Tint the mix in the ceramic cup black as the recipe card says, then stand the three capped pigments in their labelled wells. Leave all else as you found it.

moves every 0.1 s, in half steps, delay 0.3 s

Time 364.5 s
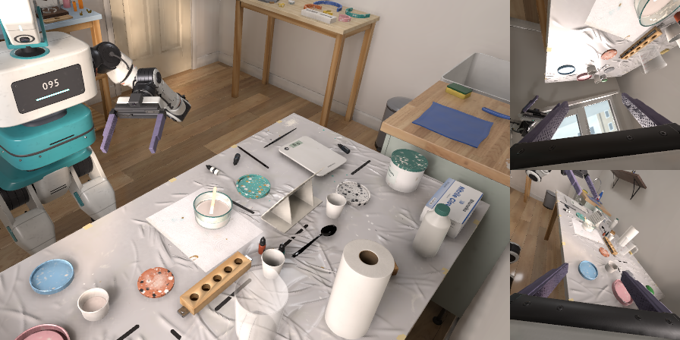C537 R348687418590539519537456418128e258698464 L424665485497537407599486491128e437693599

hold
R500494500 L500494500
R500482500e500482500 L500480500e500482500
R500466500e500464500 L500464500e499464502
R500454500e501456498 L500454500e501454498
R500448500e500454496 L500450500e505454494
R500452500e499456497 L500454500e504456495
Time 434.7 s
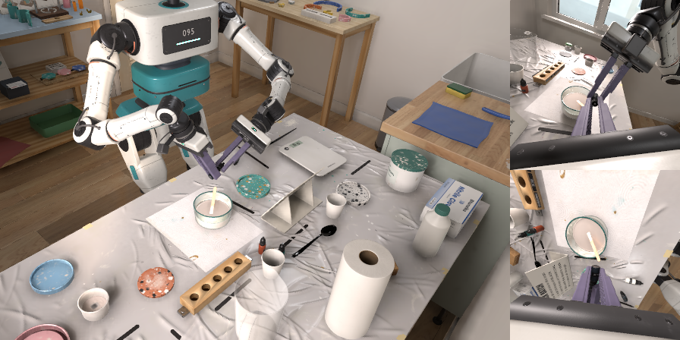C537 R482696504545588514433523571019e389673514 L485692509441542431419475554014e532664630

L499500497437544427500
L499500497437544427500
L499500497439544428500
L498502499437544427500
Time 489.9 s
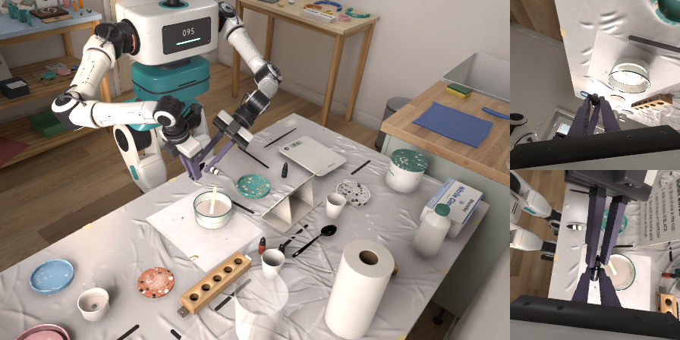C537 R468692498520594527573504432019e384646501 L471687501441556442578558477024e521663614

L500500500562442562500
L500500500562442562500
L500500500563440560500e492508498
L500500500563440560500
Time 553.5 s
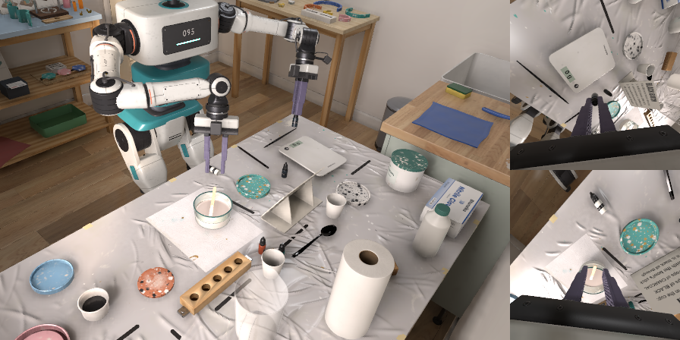C537 R481695512502597476600500510036e409633501 L548681583494590458538463415014e546639684

R476538595502450501500
R480546590500450500500
R485552575498454499500
R491552553500462500500
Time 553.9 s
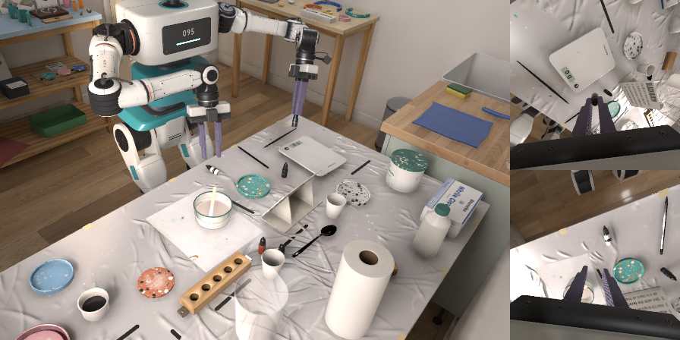C537 R476698533511597479588500547036e410636501 L548681583494590458538463415014e546639684

R497544530500472500500
R501534512501482498500
R503518503501492498500
R500504500500498500500
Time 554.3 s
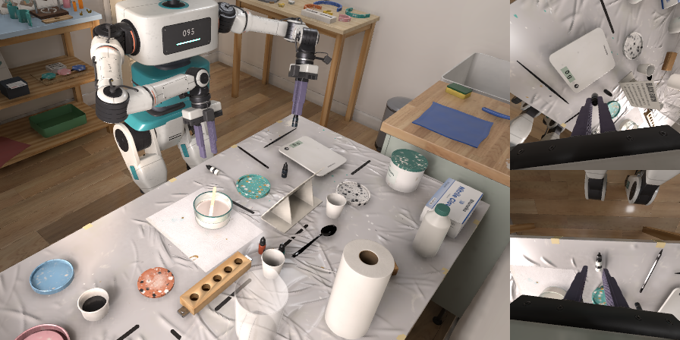C537 R473709548518597482569501572036e412642503 L548681583494590458538463415014e546639684

R500500500
hold
hold
hold
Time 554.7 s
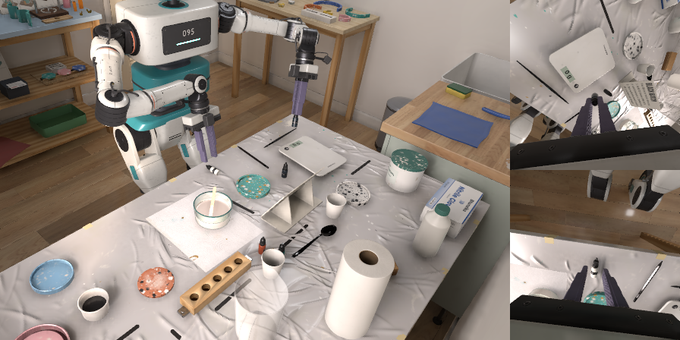C537 R473713549520597483564500577036e411643503 L548681583494590458538463415014e546639684

hold
R501510498
R503520497
R507530494
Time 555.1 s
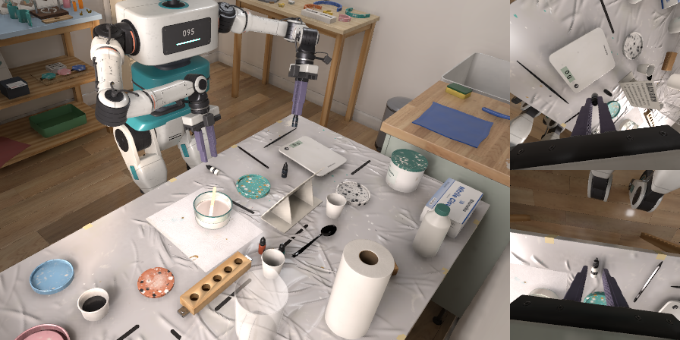C537 R473713549520597483564500576036e411643503 L548681583494590458538463415014e546639684

R507534494
R506532496
R504528495
R504520495
